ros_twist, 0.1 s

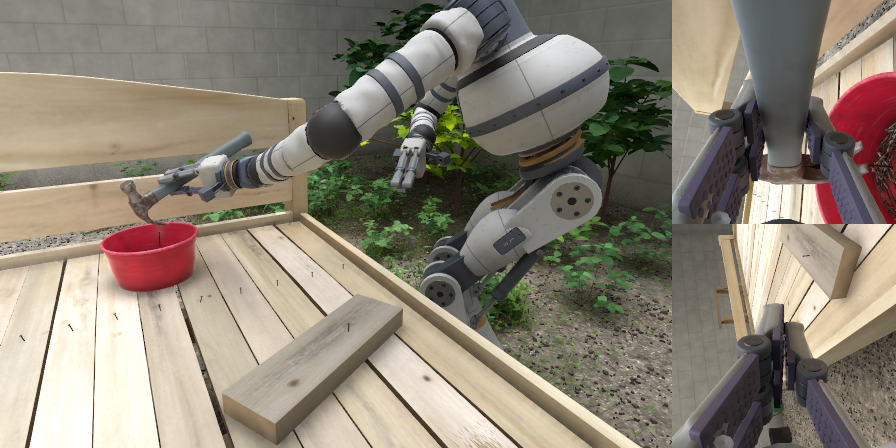R 187 104 224, 4 95 -31, -2 -31 -95, 0. L 682 246 227, 98 4 -18, -16 -31 -94, 26. Camera 14 1058 470, 31 -89 -33, -95 -32 -1

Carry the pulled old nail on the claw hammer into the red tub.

right_twist: {linear: {x: 0.000, y: 0.000, z: 0.000}, angular: {x: 0.00, y: 0.00, z: 0.00}}
right_gripper: {position: 0.005}
left_twist: {linear: {x: -0.013, y: -0.040, z: -0.066}, angular: {x: 0.60, y: -0.29, z: -0.06}}
left_gripper: {position: 0.000}
